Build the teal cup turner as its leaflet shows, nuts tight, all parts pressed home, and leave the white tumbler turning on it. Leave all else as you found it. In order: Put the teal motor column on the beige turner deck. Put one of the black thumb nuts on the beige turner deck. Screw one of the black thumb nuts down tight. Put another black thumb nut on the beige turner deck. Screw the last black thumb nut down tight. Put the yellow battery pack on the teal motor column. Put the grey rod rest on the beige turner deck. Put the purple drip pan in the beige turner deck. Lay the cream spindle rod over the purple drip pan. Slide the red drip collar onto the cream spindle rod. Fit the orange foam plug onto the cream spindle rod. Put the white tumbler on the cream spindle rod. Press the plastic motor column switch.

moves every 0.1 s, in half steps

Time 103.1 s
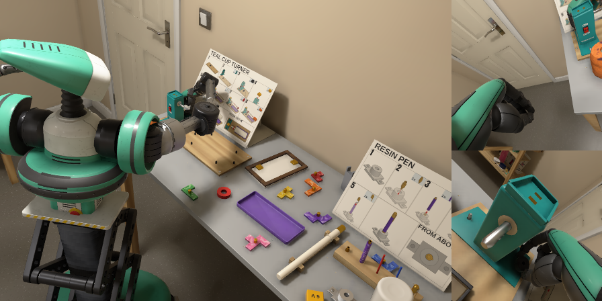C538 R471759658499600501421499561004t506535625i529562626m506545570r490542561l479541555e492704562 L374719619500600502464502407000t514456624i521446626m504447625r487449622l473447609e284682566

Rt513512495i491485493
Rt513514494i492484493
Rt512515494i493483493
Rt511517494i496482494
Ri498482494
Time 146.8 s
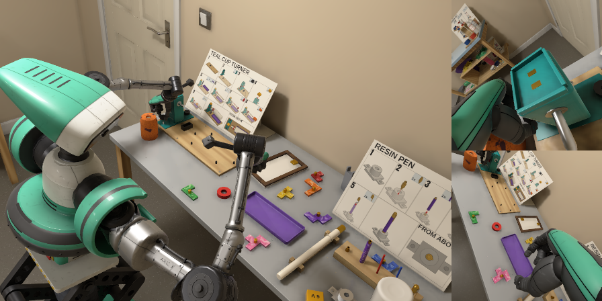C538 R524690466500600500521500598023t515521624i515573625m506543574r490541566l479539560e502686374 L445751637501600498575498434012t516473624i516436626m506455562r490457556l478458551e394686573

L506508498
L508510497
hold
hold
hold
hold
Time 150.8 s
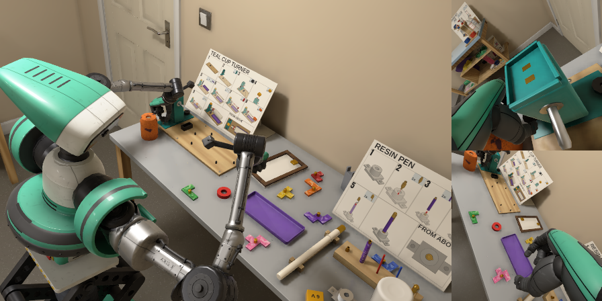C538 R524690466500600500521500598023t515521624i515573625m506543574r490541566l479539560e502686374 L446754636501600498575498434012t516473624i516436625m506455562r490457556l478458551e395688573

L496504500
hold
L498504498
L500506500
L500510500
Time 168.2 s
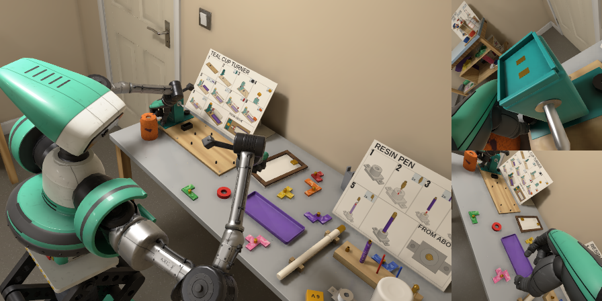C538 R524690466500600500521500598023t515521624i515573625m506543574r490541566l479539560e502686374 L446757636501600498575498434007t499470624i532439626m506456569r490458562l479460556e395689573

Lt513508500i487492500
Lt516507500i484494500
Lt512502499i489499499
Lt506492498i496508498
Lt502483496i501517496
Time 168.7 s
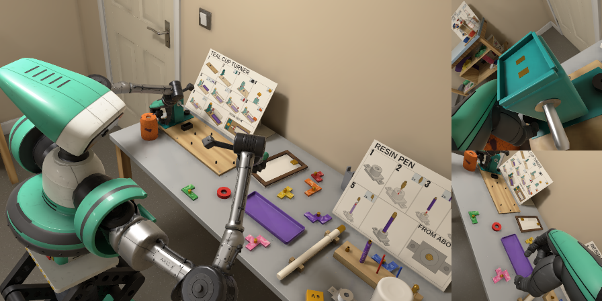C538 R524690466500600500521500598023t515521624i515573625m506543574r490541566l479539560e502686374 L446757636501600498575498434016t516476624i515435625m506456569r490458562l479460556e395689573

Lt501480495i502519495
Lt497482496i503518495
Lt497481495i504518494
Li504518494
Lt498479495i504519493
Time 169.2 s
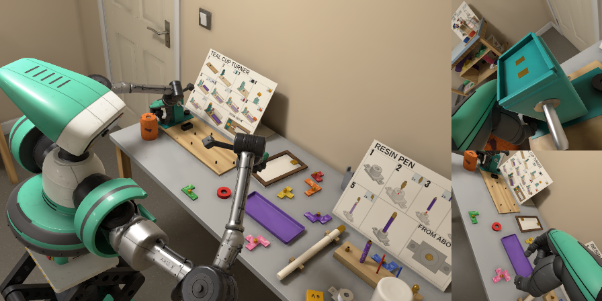C538 R524690466500600500521500598023t515521624i515573625m506543574r490541566l479539560e502686374 L446756636501600498575498434012t513474624i518437626m506456569r490458562l479460556e395689573

Lt498478495
Lt499478495i502519493
Lt502478496i500519494
Lt504478496i498519494
Li496518494
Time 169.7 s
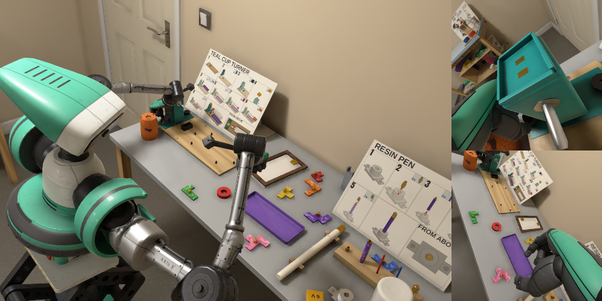C538 R524690466500600500521500598023t515521624i515573625m506543574r490541566l479539560e502686374 L446756636501600498575498434005t503469624i527442626m506456569r490458562l479460556e395689573

Lt497498500i504501500
Lt495501500i505499500
Lt497502500i504497500
Lt502505500i498494500
Lt511508500i491492500
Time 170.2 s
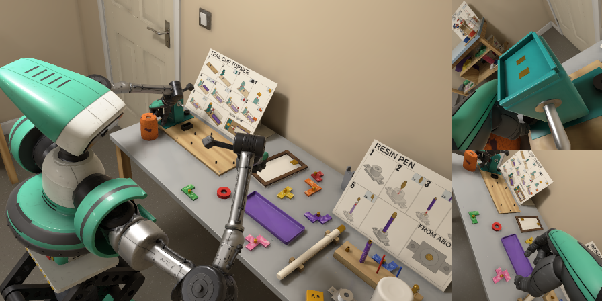C538 R524690466500600500521500598023t515521624i515573625m506543574r490541566l479539560e502686374 L446757636501600498575498434010t501472624i530438626m506456569r490458562l479460556e395689573

Lt516508500i485493500
Lt515504500i487497500
Lt509496499i493504499
Lt503486497i499514497
Lt501480496i502519495
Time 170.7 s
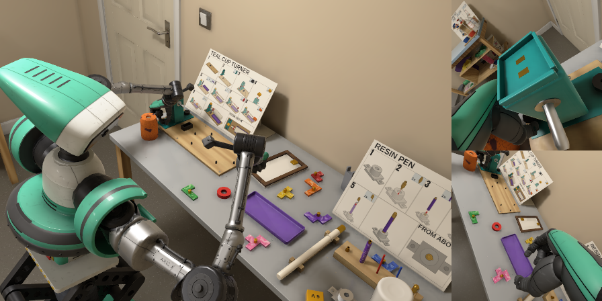C538 R524690466500600500521500598023t515521624i515573625m506543574r490541566l479539560e502686374 L446757636501600498575498434013t517474624i515437625m506456569r490458562l479460556e395689573

Lt497482496i503518495
Lt497482495
Lt497481495i504518494
Lt497480495
Lt498479495i503519493
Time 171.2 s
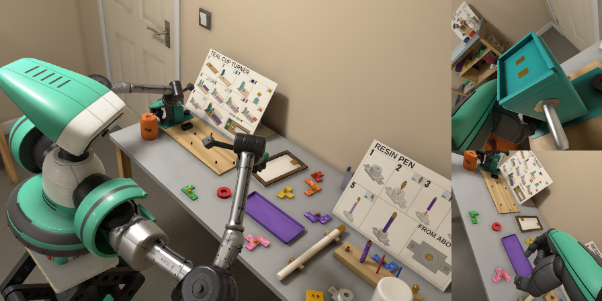C538 R524690466500600500521500598023t515521624i515573625m506543574r490541566l479539560e502686374 L446756636501600498575498434011t512473624i519438626m506456569r490458562l479460556e395689573

Lt499478495i502519493
Lt500478495
Lt502478495i500519493
Lt504478496i498519494
Lt496496500i504503500
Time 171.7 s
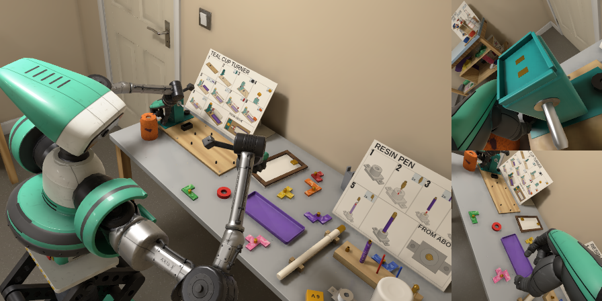C538 R524690466500600500521500598023t515521624i515573625m506543574r490541566l479539560e502686374 L446756636501600498575498434004t503469624i529442626m506456569r490458562l479460556e395689573

Lt496499500i504499500
Lt496501500i504498500
Lt500503500i500495500
L500500500t507507500i493493500
Lt514508500i486492500
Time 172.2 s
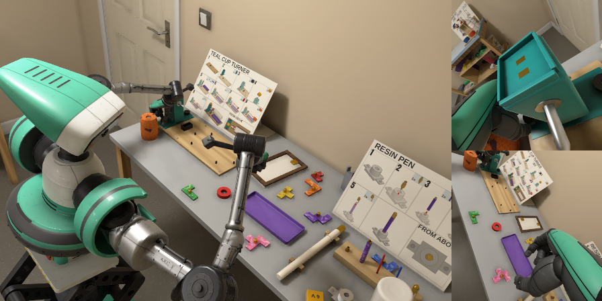C538 R524690466500600500521500598023t515521624i515573625m506543574r490541566l479539560e502686374 L446757636501600498575498434012t503473625i527436626m506456569r490458562l479460556e395689573

Lt516506500i485495500
Lt511500499i490501499
Lt505490498i497510498
Lt502482496i502518496
Lt501480495i503518495
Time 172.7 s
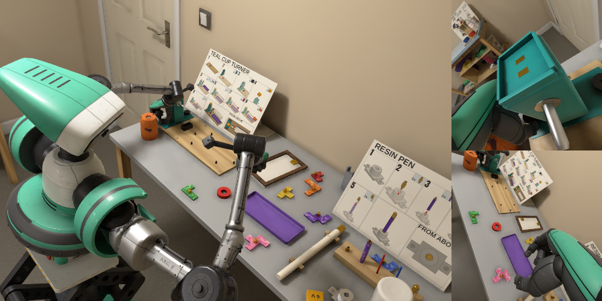C538 R524690466500600500521500598023t515521624i515573625m506543574r490541566l479539560e502686374 L446757636501600498575498434013t517474624i515437625m506456569r490458562l479460556e395689573

Lt497482495i503518494
Lt497482495i504518494
Lt496481495
Lt498480495i504518493
Lt500479495i503519493
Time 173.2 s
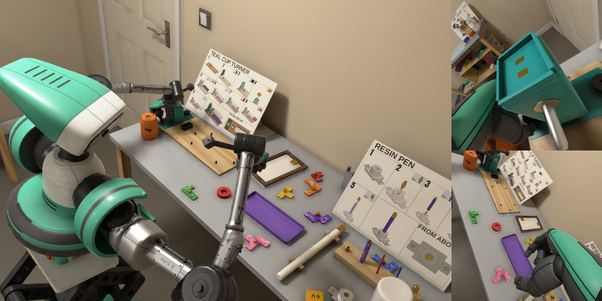C538 R524690466500600500521500598023t515521624i515573625m506543574r490541566l479539560e502686374 L446757636501600498575498434011t510473624i519438625m506456569r490458562l479460556e395689573

Lt501478496
Lt502478496i500519494
Lt504478496
Li496518494
Lt497499500i504500500
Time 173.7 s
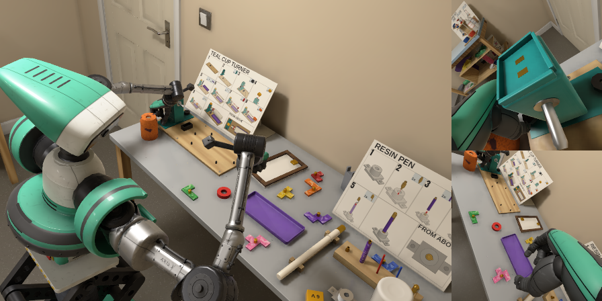C538 R524690466500600500521500598023t515521624i515573625m506543574r490541566l479539560e502686374 L446757636501600498575498434003t502467624i529443625m506456569r490458562l479460556e395689573

Lt496502500i505497500
Lt498503500i503496500
Lt504506500i497493500
Lt512508500i489492500
Lt516507500i484493500
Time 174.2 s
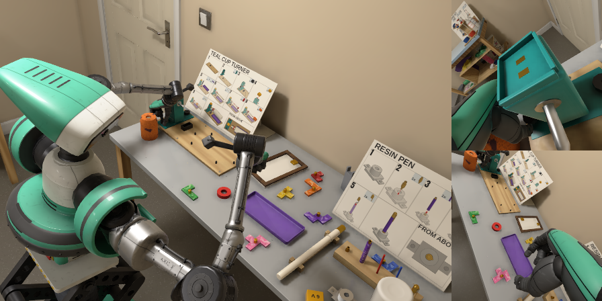C538 R524690466500600500521500598023t515521624i515573625m506543574r490541566l479539560e502686374 L446757636501600498575498434015t507475624i524434625m506456569r490458562l479460556e395689573

Lt513503500i487498500
Lt507494499i494506499
Lt502485497i500515497
Lt501480496i503519495
Lt497482495i503518494
Lt497482495
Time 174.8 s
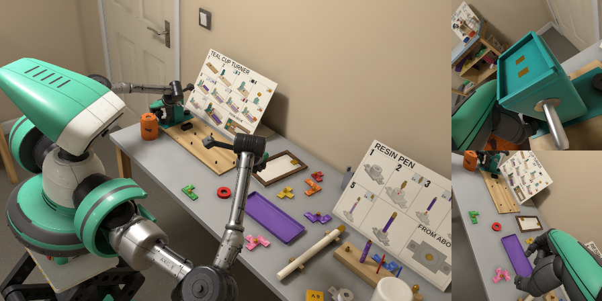C538 R524690466500600500521500598023t515521624i515573625m506543574r490541566l479539560e502686374 L446757636501600498575498434012t516474624i516437625m506456569r490458562l479460556e395689573

Lt497481495i503518494
Lt498480495i504518494
Lt498479495i505519494
Lt499478495
Lt500477495i501519493
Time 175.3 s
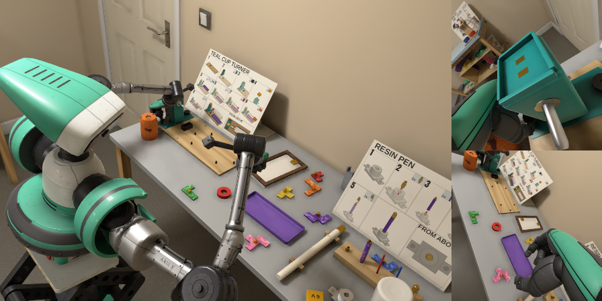C538 R524690466500600500521500598023t515521624i515573625m506543574r490541566l479539560e502686374 L446757636501600498575498434010t508472624i523439626m506456569r490458562l479460556e395689573

Lt503477496i499519494
Li497519494
Lt496496500i504502500
Lt495500500i504499500
Lt495501499i504498499
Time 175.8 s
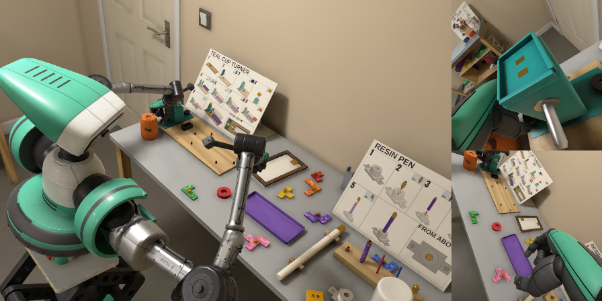C538 R524690466500600500521500598023t515521624i515573625m506543574r490541566l479539560e502686374 L446756636501600498575498434006t501470625i530442626m506456569r490458562l479460556e395689573

L498502500t501504499i499495499
Lt509507500i492492500
Lt516508500i486492500
Lt516505500i486495500
Lt510498499i492503499
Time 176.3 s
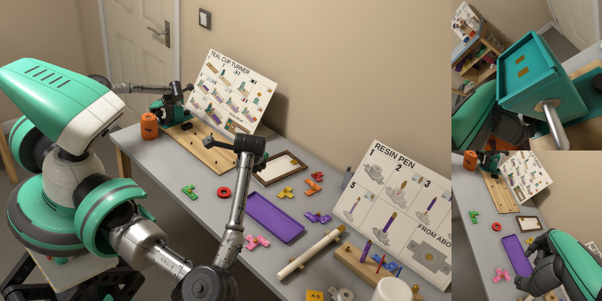C538 R524690466500600500521500598023t515521624i515573625m506543574r490541566l479539560e502686374 L446757636501600498575498434018t514477624i518432625m506456569r490458562l479460556e395689573

Lt504488498i498512498
Lt501481496i502519496
Lt497482496i503518495
Lt496482495
Li503518494
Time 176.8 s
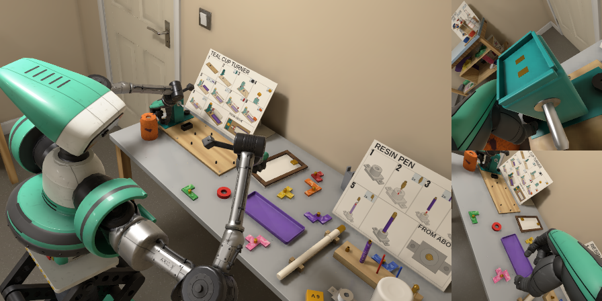C538 R524690466500600500521500598023t515521624i515573625m506543574r490541566l479539560e502686374 L446757636501600498575498434012t515474624i517437625m506456569r490458562l479460556e395689573

Lt497481495i503518494
Lt498480495i503518493
Lt499479495i503519493
Lt500478496
Lt502478496i500519494
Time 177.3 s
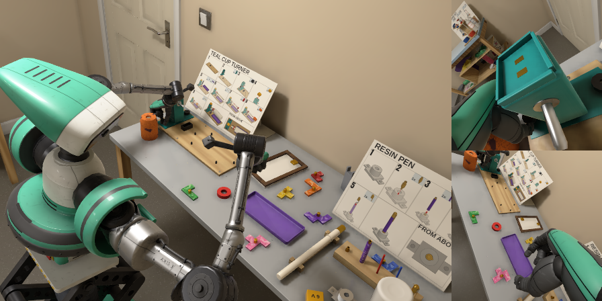C538 R524690466500600500521500598023t515521624i515573625m506543574r490541566l479539560e502686374 L446757636501600498575498434009t507471624i524440625m506456569r490458562l479460556e395689573

Lt504478496i498519494
Lt496496500i504503500
Lt496499500i505500500
Lt495501500i504498500
Lt499502500i502496500
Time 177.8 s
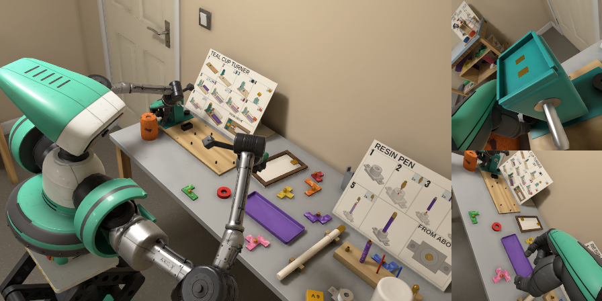C538 R524690466500600500521500598023t515521624i515573625m506543574r490541566l479539560e502686374 L446757636501600498575498434005t500469625i531441626m506456569r490458562l479460556e395689573

Lt505506500i495493500
Lt513508500i488492500
Lt516507499i484494499
Lt513502499i489499499
Lt507492498i496508498
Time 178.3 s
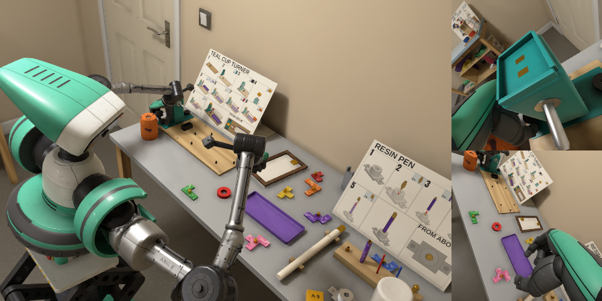C538 R524690466500600500521500598023t515521624i515573625m506543574r490541566l479539560e502686374 L446757636501600498575498434018t514477624i518432625m506456569r490458562l479460556e395689573

Lt502484497i501517497
Lt501480495i503519495
Lt497482496i503518495
Lt497482495
Lt497481495i503518494
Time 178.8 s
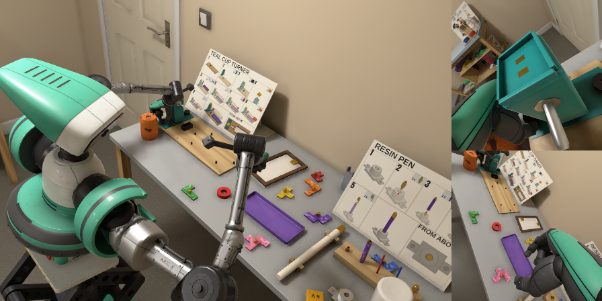C538 R524690466500600500521500598023t515521624i515573625m506543574r490541566l479539560e502686374 L446757636501600498575498434012t515474624i517437625m506456569r490458562l479460556e395689573

Lt497480495i503518493
Lt498479495i503519493
Lt499478495i503519493
Lt500477496i501519494
Li499519494
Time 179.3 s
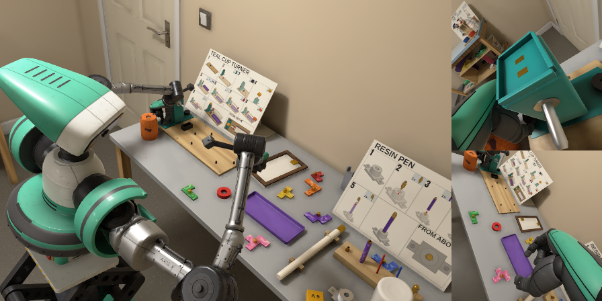C538 R524690466500600500521500598023t515521624i515573625m506543574r490541566l479539560e502686374 L446757636501600498575498434008t506471624i526440625m506456569r490458562l479460556e395689573

Lt505478496i496519494
Lt496497500i504501500
Lt495501500i504498500
Lt496502500i502496500
Lt502505500i497494500
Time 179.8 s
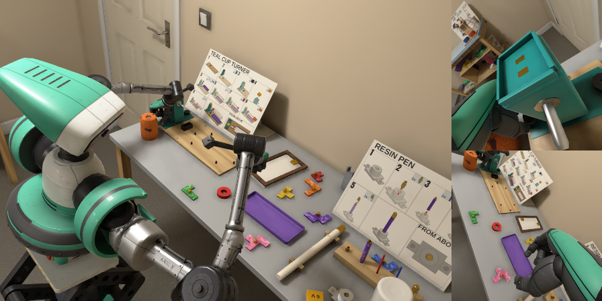C538 R524690466500600500521500598023t515521624i515573625m506543574r490541566l479539560e502686374 L446757636501600498575498434006t499469625i532441625m506456569r490458562l479460556e395689573

Lt510508500i490492500
Lt516508500i485493500
Lt515504499i487497499
Lt509496499i493504499
Lt503486497i499513497
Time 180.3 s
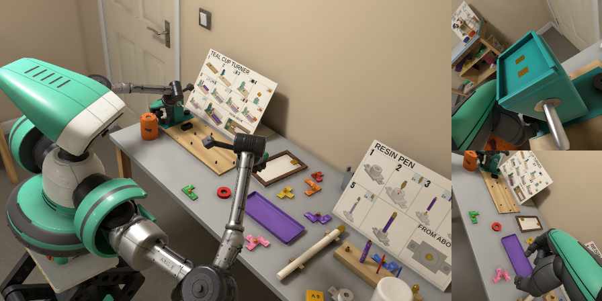C538 R524690466500600500521500598023t515521624i515573625m506543574r490541566l479539560e502686374 L446757636501600498575498434016t517476624i515434625m506456569r490458562l479460556e395689573

Lt501481496i502519496
Lt497482495i503518495
hold
Lt497482495i504518494
Lt497481495
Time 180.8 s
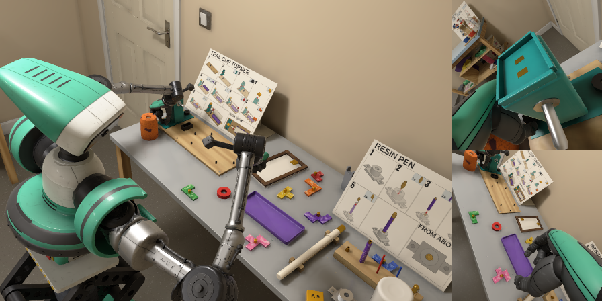C538 R524690466500600500521500598023t515521624i515573625m506543574r490541566l479539560e502686374 L446757636501600498575498434012t514474624i516438625m506456569r490458562l479460556e395689573

Lt498479495i504518493
Lt499478495i503519493
Lt500478496
Lt502478496i499519494
Lt504478496i498519494
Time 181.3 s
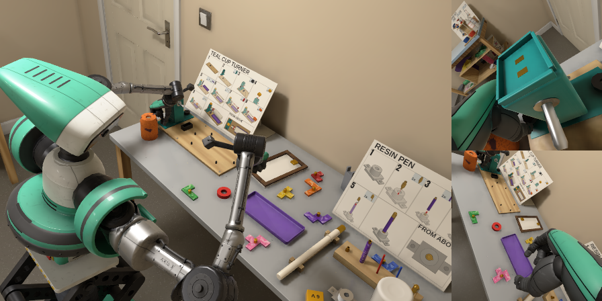C538 R524690466500600500521500598023t515521624i515573625m506543574r490541566l479539560e502686374 L446757636501600498575498434007t505470625i525440625m506456569r490458562l479460556e395689573

Lt496496500i505503500
Lt495499500i505500500
Lt496501500i504497500
Lt500504500i500495500
Lt507507500i493492500
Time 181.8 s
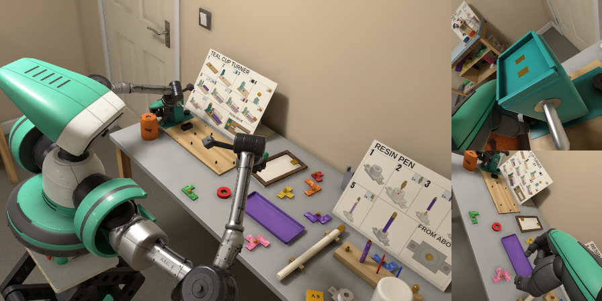C538 R524690466500600500521500598023t515521624i515573625m506543574r490541566l479539560e502686374 L446757636501600498575498434007t499470625i532440626m506456569r490458562l479460556e395689573

Lt514508500i486492500
Lt516506500i485495500
Lt511500499i490501499
Lt505491498i497510498
Lt502482496i502518496
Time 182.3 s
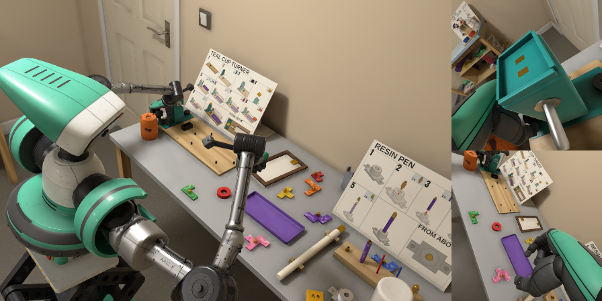C538 R524690466500600500521500598023t515521624i515573625m506543574r490541566l479539560e502686374 L446757636501600498575498434015t516476624i515435625m506456569r490458562l479460556e395689573

Lt502480495i503519495
Lt497481495
Li503518494
Lt497480495i504518494
Lt498479495i504519493
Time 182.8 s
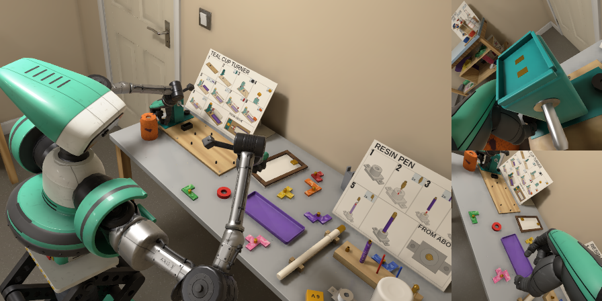C538 R524690466500600500521500598023t515521624i515573625m506543574r490541566l479539560e502686374 L446757636501600498575498434012t513474624i516437626m506456569r490458562l479460556e395689573

Lt499478495i504519493
Lt501478495i502519493
Lt502478496i500519494
Lt505478496i498519494
hold
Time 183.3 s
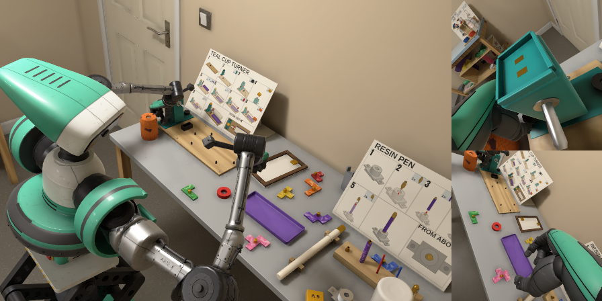C538 R524690466500600500521500598023t515521624i515573625m506543574r490541566l479539560e502686374 L446757636501600498575498434005t503469624i528442625m506456569r490458562l479460556e395689573

Lt497499500i504500500
Lt496503500i503496500
Lt498504500i501495500
Lt504506500i496493500
Lt512508500i489492500
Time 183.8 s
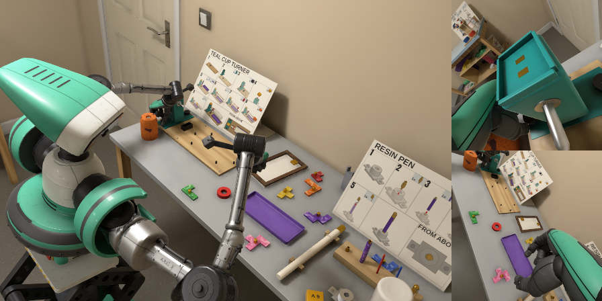C538 R524690466500600500521500598023t515521624i515573625m506543574r490541566l479539560e502686374 L446757636501600498575498434008t500471624i531439625m506456569r490458562l479460556e395689573

Lt516507500i485493500
Lt514503500i488498500
L500500500t507494499i494506499
Lt503485497i500515497
Lt501480495i502519495
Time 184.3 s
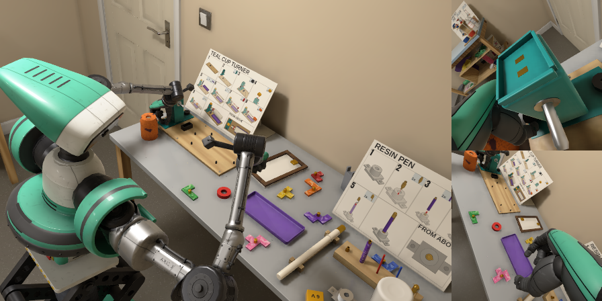C538 R524690466500600500521500598023t515521624i515573625m506543574r490541566l479539560e502686374 L446757636501600498575498434014t516475624i515436625m506456569r490458562l479460556e395689573

Lt497482496i503518495
Lt497482495i503518494
Lt497481495i504518494
Lt497480495i504518493
Lt498479495i505519493
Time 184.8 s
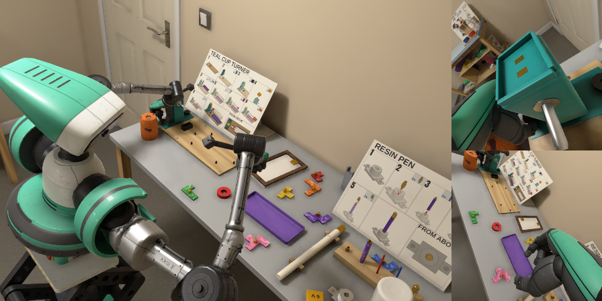C538 R524690466500600500521500598023t515521624i515573625m506543574r490541566l479539560e502686374 L446757636501600498575498434012t512474624i518437625m506456569r490458562l479460556e395689573

Lt499478495
Lt500477496i501519494
Lt503477496i498519494
Li497519494
Lt497497500i504502500
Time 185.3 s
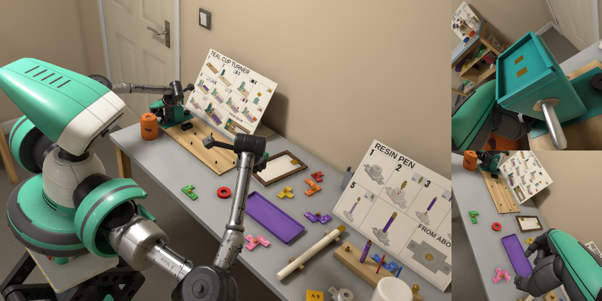C538 R524690466500600500521500598023t515521624i515573625m506543574r490541566l479539560e502686374 L446757636501600498575498434004t502468624i528442626m506456569r490458562l479460556e395689573

Lt496501500i504499500
Lt497502500i503497500
Lt501504500i499495500
Lt509507500i492492500
Lt515508500i486492500
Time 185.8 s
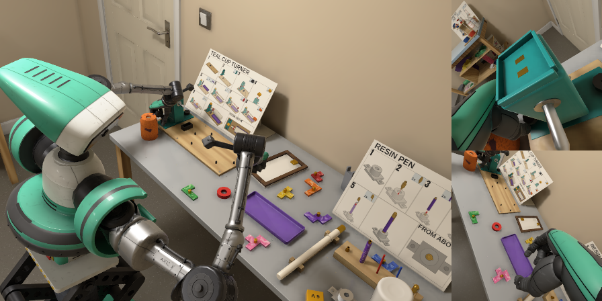C538 R524690466500600500521500598023t515521624i515573625m506543574r490541566l479539560e502686374 L446757636501600498575498434011t502472625i529437626m506456569r490458562l479460556e395689573

Lt515506500i485495500
Lt510498499i491502499
Lt504488497i498512497
Lt501481496i502519495
Lt497482496i503518495
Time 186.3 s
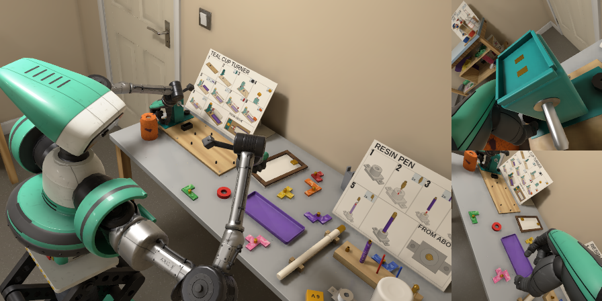C538 R524690466500600500521500598023t515521624i515573625m506543574r490541566l479539560e502686374 L446757636501600498575498434013t516474624i515437625m506456569r490458562l479460556e395689573

Lt497482496
Li504518494
Lt498481495
Lt498480495i504518494
Lt499478495i503519494
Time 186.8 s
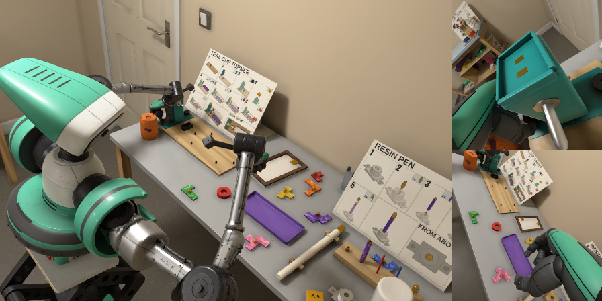C538 R524690466500600500521500598023t515521624i515573625m506543574r490541566l479539560e502686374 L446757636501600498575498434011t511473624i519438625m506456569r490458562l479460556e395689573

Lt500478495
Lt502477496i499519494
Li498519493
Lt496496500i504503500
Lt495499500i504500500
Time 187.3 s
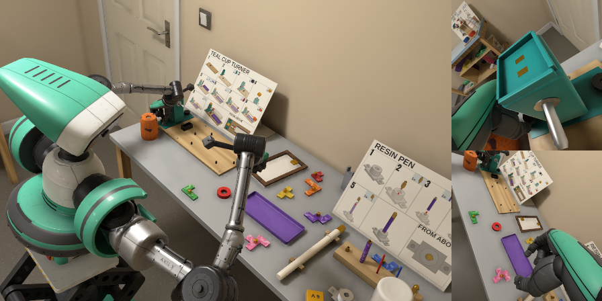C538 R524690466500600500521500598023t515521624i515573625m506543574r490541566l479539560e502686374 L446757636501600498575498434004t502469625i529443626m506456569r490458562l479460556e395689573

Lt496501500i504497500
Lt499502499i501496499
Lt506506500i495493500
Lt513508500i488492500
Lt516507500i484494500
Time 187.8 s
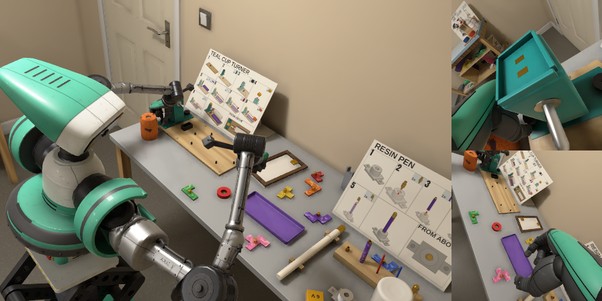C538 R524690466500600500521500598023t515521624i515573625m506543574r490541566l479539560e502686374 L446757636501600498575498434014t505474625i526435626m506456569r490458562l479460556e395689573

Lt512501499i489499499
Lt507492498i496508498
Lt502483497i501517497
Lt501480495i502519495
Lt497482496i503518495
